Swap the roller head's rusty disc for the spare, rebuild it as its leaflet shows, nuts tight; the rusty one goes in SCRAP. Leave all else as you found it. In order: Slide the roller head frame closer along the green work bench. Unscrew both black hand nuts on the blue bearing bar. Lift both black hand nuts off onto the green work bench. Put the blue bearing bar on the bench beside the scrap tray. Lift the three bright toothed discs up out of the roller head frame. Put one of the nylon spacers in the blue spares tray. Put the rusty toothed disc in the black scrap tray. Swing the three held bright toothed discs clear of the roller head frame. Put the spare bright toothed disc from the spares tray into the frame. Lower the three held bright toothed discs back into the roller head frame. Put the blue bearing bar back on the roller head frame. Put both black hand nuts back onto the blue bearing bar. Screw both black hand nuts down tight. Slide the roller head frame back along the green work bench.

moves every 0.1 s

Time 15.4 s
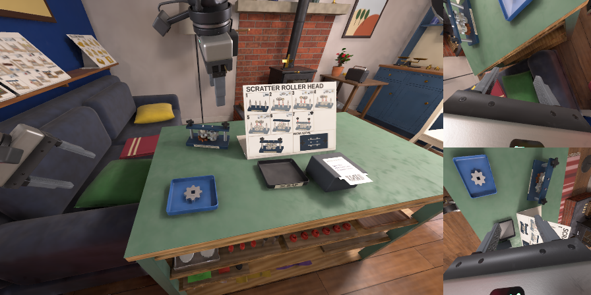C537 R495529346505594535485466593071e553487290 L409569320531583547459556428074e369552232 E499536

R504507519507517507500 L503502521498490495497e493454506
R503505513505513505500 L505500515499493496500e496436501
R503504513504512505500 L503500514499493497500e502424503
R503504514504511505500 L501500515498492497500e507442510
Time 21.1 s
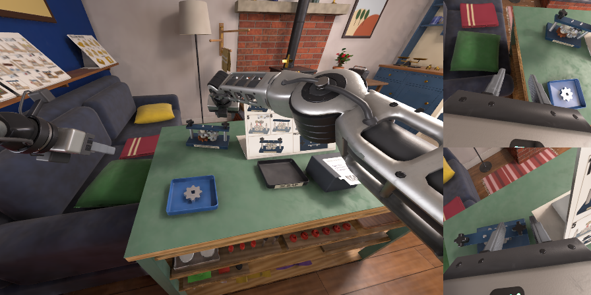C537 R502569400510574567599500486051e536521303 L415565334509574566599500486050e370551242 E499536

L517514526
L523517536
L528513542e528523547
L530506544e530514547
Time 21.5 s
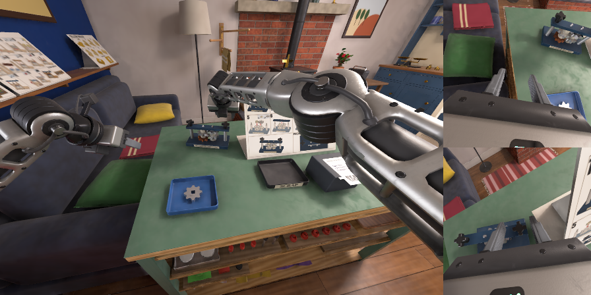C537 R502569400510574567599500486051e536522303 L425570350509574566599500486050e380563260 E499536

L530500545
L530497546
L529495546501500500500
L529495545
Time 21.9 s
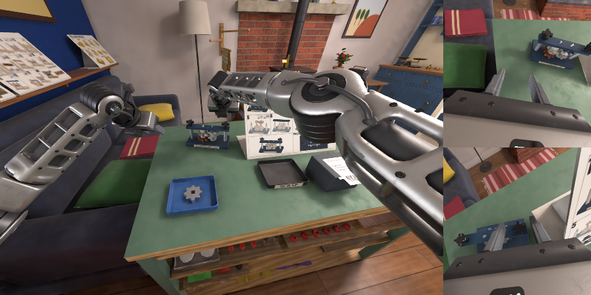C537 R502569400510574567599500486051e536522303 L438569370509574566599500486050e395564280 E499536

L528495545
L528495545
L529496545
L529497545
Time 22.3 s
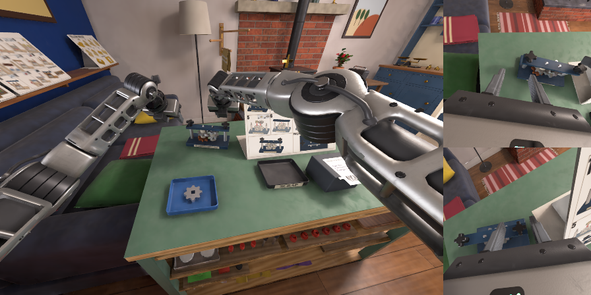C537 R502569400510574567599500486051e536522303 L451567390509574566599500486050e413558294 E499536

L527499543
L525502539501500499500
L521504532
L511503518
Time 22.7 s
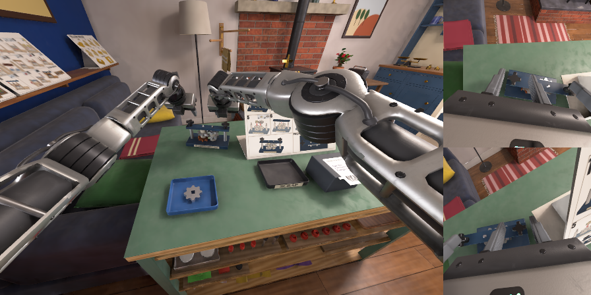C537 R502569400510574567599500486051e536522303 L462568405509574567599500486050e432547303 E499536

hold
hold
R500500500
hold
hold
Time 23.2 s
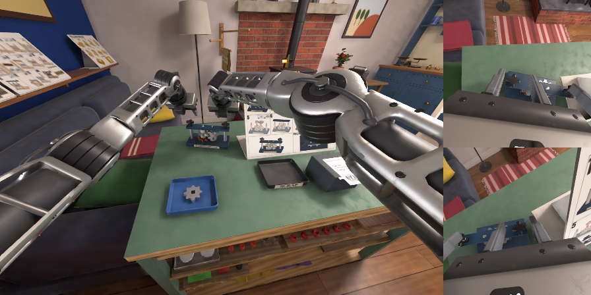C537 R502569400510574567599500486051e536522303 L462568406510574567599500486050e433546303 E499536

L499501500
L499501500
hold
hold
R499513500 L499514500
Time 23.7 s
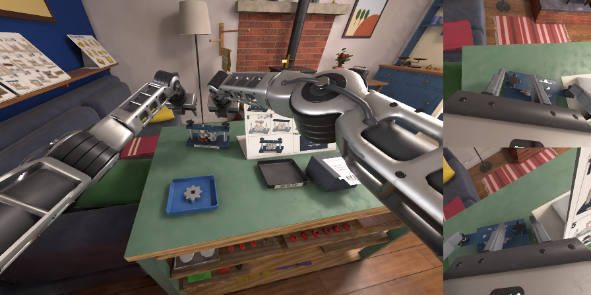C537 R502569400510574567599500486051e536522303 L462568406510574567599500486050e433546303 E499536

R499525500 L498527500
R499527501e503517502 L498528501
R500519500e503514502 L499519501e501510498
R501510500 L501510500
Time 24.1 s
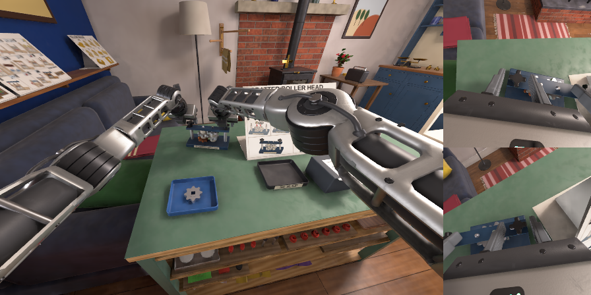C537 R502579400510574567599500486051e536528304 L461579406510573567599500486050e433552302 E499536

hold
L500499500
R500500499500499500469 L500499499500500500470
hold
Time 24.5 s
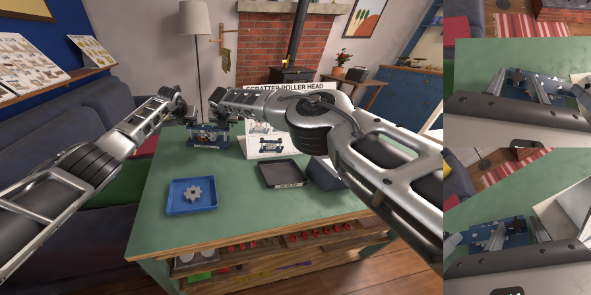C537 R502579400509574567599500486045e536528304 L461579406510574567599500486035e433552302 E499536

hold
hold
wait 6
R500492501 L500492500
R500486499 L501486498
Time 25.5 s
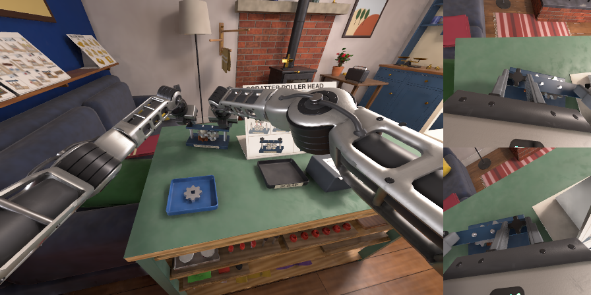C537 R502579400509575566599500487035e536528304 L461579405510574566599500486035e433552301 E499536

R503485489 L503485488
R506485477 L507485476
R509485469 L510485469
R510485470 L510486470
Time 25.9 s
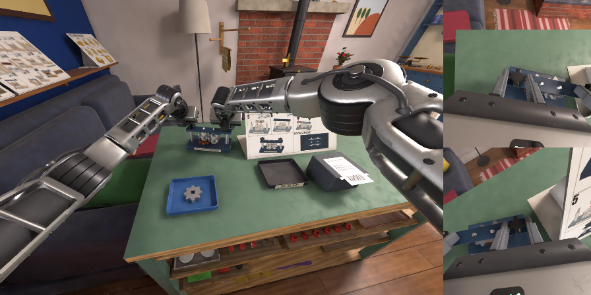C537 R504578390509575565599500487035e546519304 L463578396509575565599500486035e427556299 E499536

R509483470 L509483469
R508484470 L508484469
R508485470e516477493 L508485470
R509488471e514480493 L509488470
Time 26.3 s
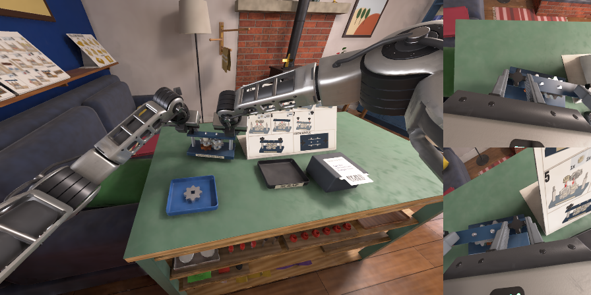C537 R508577377509575565599500487035e556509301 L467577383509575565599500486035e421562295 E499536

R509489471e514481492 L508489470
R509489471e517488494 L508488470
R508489471e520494495 L508488470
R508489471 L508489471
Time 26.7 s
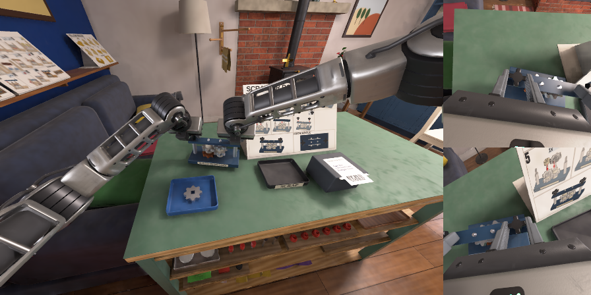C537 R511577367509575565599500487035e564505299 L470577372509575565599500486035e417566292 E499536

R508489471 L508489471
R507490473 L507490473
R505494483 L504493482e499509495
R501498494 L501497493e500508496
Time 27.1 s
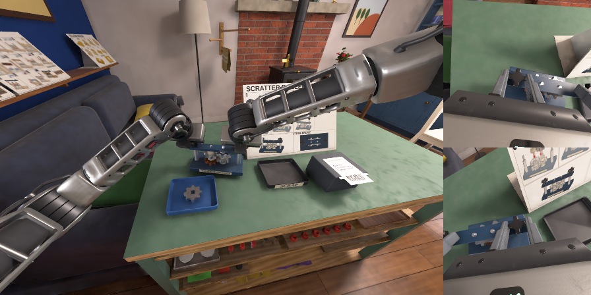C537 R514577357509575565599500487035e569502297 L473577362509575565599500486035e415569290 E499536

R500500500 L500499499e499504497
R500500499 L500499499e498502497
L500496497502500500500e498501498
Le498501499
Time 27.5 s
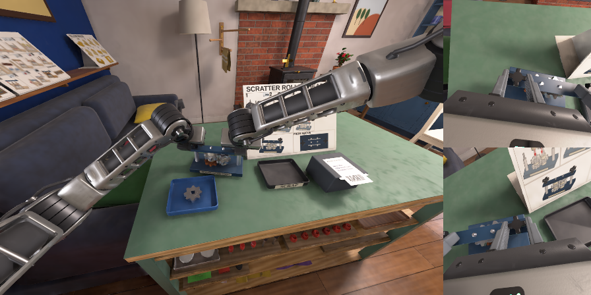C537 R514579357509574566599500487035e568504298 L473579363509574566599500486035e416571289 E499536

R500496497 L500496497
hold
R500494497500500500500 L500494497500500500500
hold
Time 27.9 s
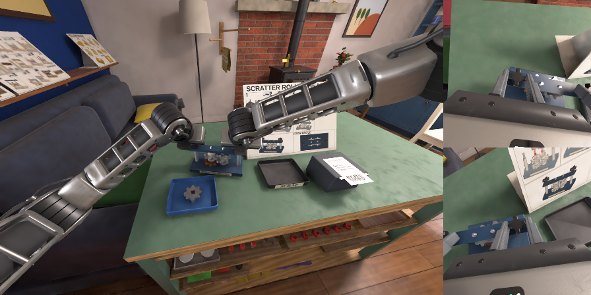C537 R514579357509575566599500487035e568504297 L473579363509575566599500486035e416571289 E499536

L500493496
hold
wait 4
R500494497500500500510 L500493497500500500510
R500498498500500500506 L500498498500500500506
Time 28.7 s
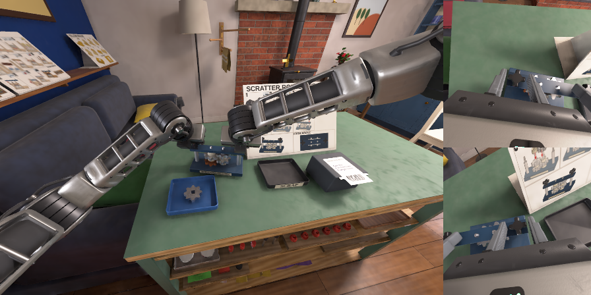C537 R513577358508574566599500487042e568504298 L473577363510574567599499486044e416571290 E499536

hold
R501508500494501500500 L499510500494500501500
R501506499485501502500 L499507500485500503500
R500504499478500503500 L500504499478500504500e513474519
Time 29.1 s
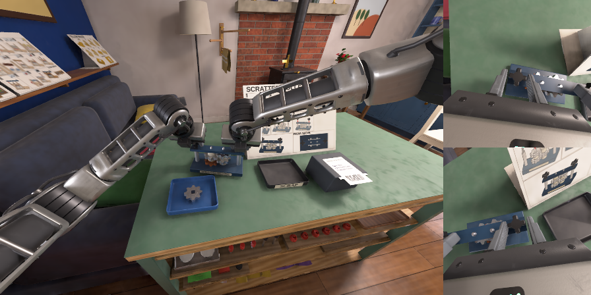C537 R514580358508584554599500486041e569505299 L473579363508583555599500486041e418568292 E499536

R500502500476500503500 L500503499476500503500e516470520
R499501499476500503500 L499502499475500503500
R499500498476500504500 L500500498475500503500e524469517
R500500499476500504500 L500499498476500504500
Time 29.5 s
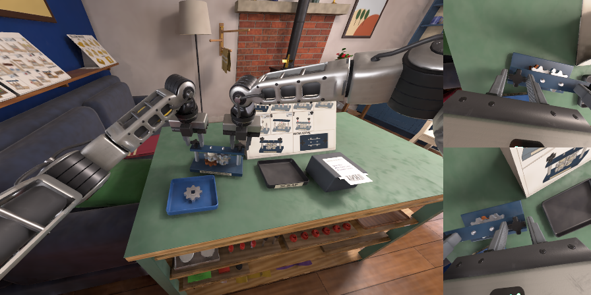C537 R514580357504597525599500486041e567510301 L473580363504597524599500486041e426555300 E499536

R499499499476499503483 L500499499477500504483e528463513
R499499498482499502500 L500499499483500502500
L500497500493499500500
R499499499499500501500
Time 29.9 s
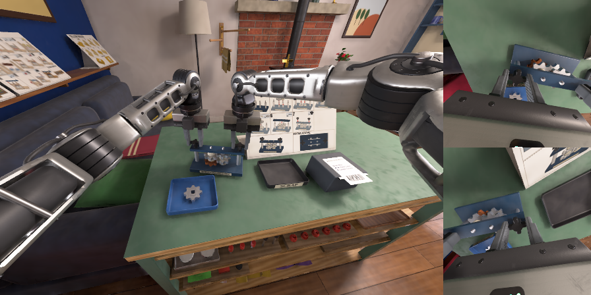C537 R514580357500600500599500487035e561516304 L473580362500600500599500486035e435545303 E499536

L500497500500500500500
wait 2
R499499500500481500500 L500497500500480500500
R499499500500461500500 L500497500500461500500
R500499500500454500500 L500497500500455500500e500498500
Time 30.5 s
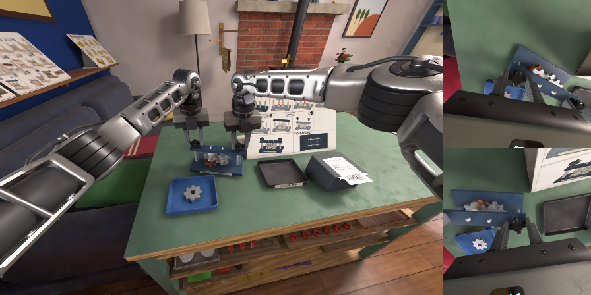C537 R513580357500600500599500515035e562517304 L473580362500600500599500515035e436545303 E499536

R500499500500457500511 L500497500500457500511
R500499500500473500500 L499497500500473500500
L499499500
R500501500
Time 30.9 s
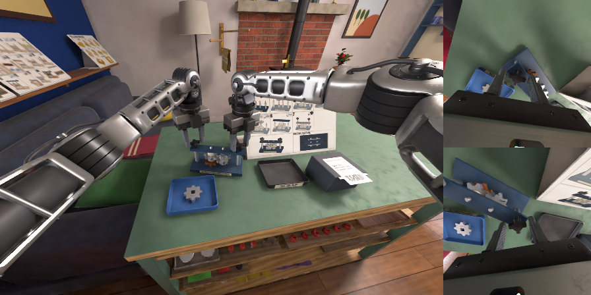C537 R513579357500600500584500554046e562518304 L473579362500600500584500553046e436545303 E499536

R500500500501500501500 L500501500502500501500
R501498500510500506500 L498499502510500507500
R502496500520500512500 L497496504519500513500
R503495498525500516500 L497494505525500515500e482499499
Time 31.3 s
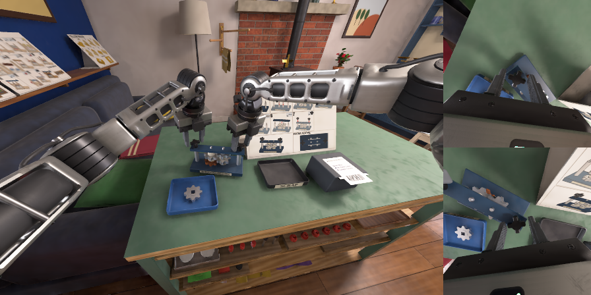C537 R514579357488597520584499554046e572516302 L472578364487597520584500554046e432546303 E499536

R503494498529500519500 L496494507529500518500e480491498
R502493497531500520500e551497474 L494494508531500520500e483483500
R505494498520499514500e533498480 L492496502521500513500e485483499
R510497501507500506500e517501489 L486498497507501504500e483490497
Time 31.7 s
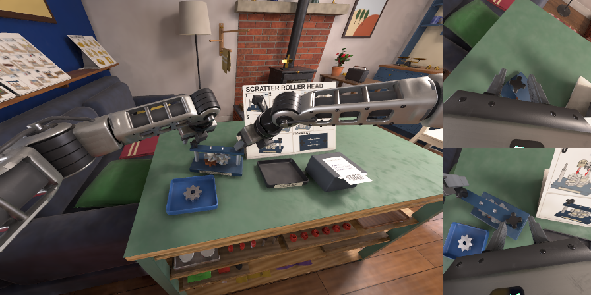C537 R516576357467579552585500553046e593515292 L468576365467579552584500554046e424541302 E499536

R518500505501507501500e510500493 L479500497500507500500
R523501504500513500500 L477500497499514500500
R521500510500516499500 L481500490499516500500
R513501519499517499500 L489501483499516500500
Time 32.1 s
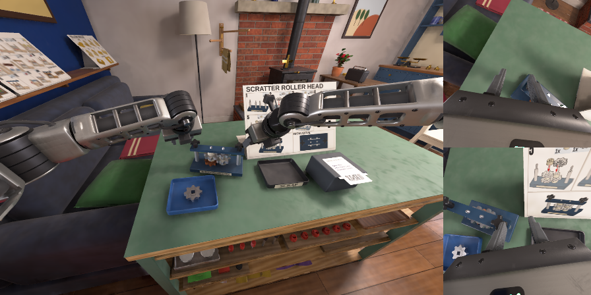C537 R524576360478579557593500536046e596515290 L461576362478579558593499536046e411540298 E499536

R499502520499515500500 L502501482499515501500
R488502516500513500500 L514501485499513501500
R481503507500512499500 L522501495500512500500
R477501496500511499500 L524501506500511500500
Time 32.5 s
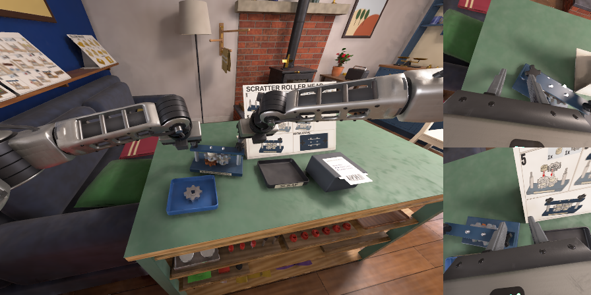C537 R519576365490579560599500517045e586514295 L466576358489579561598500517045e406541295 E499536

R481500483500510500500e481492507 L520500517500510500500
R489500476500509500500e491490501 L511501525499509500500
R503501475500507500500e501494497 L497501526499508500500
R513502478499506500500e511496493 L486502522500507500500
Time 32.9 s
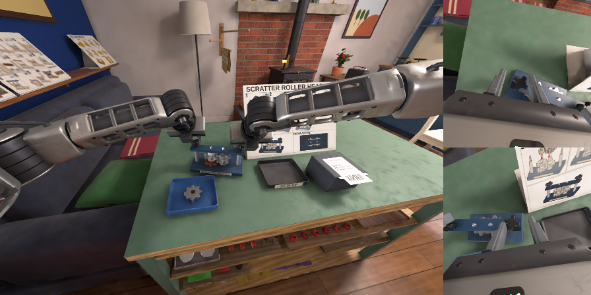C537 R517576355497579562600500505046e582511296 L469576367497579561600500504046e409540297 E499536

R522501490499506500500e514498492 L478501511501506500500
R524499501500506499500 L475499499501505500500
R520500513500505499500 L479499487500504500500
R510501522499504500500 L489500480499504500500
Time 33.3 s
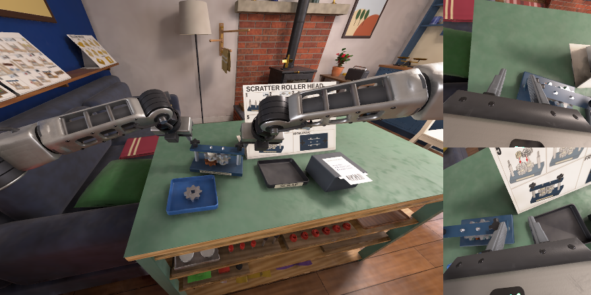C537 R526575357501579562600501497046e587511294 L461575365503578562600500496046e401541292 E499536

R498501523499505500500 L503501479499504500500
R486503519500504499500 L514502482499503501500
R478502509500503499500 L522501493500503500500
R476499497500503500500 L525500504500503500500
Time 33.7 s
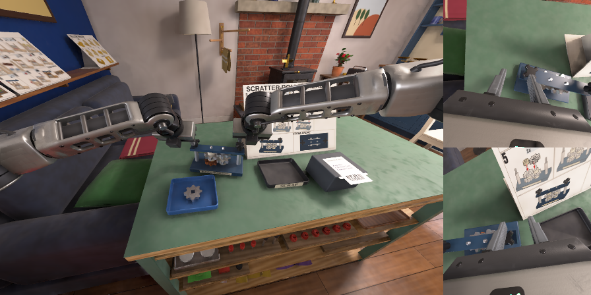C537 R520576363506579561600500491045e580512298 L467575360505579562600500491045e400541291 E499536

R481499485501503500500 L520500515500503500500
R490500477500502500500e494493500 L511501523500503500500
R502501476499502500500e505492496 L497501524500503500500
R514501480499502500500e514495493 L486501521500503500500
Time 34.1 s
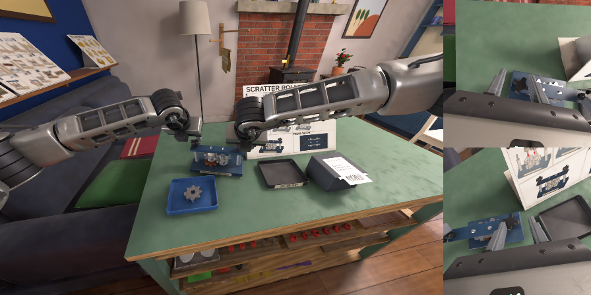C537 R518576354508579561599500487046e577510298 L469576368508579561599500486046e406541295 E499536

R522500491500502500500e518499492 L478501511500502500500
R525500503500503500500e517500492 L474499499500501500500
R519501515 L480500487500502501500
R510501522500503499500 L489501479500502501500
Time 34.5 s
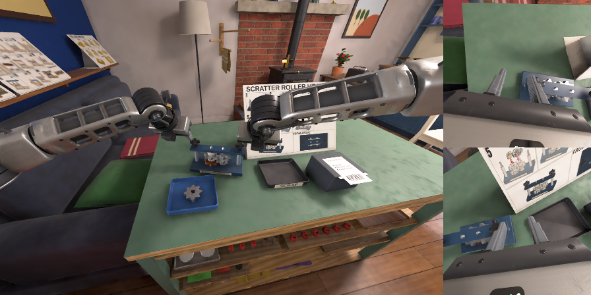C537 R526575356509579561599501484046e583510295 L461575366511579561599500483046e399541291 E499536

R497501523500503499500 L503501478500502500500
R486502519499503500500 L514501483500503500500e500498500
R478500508500503500500 L522500493500504500500e509496507
R476499496501504500500 L525500503499504500500
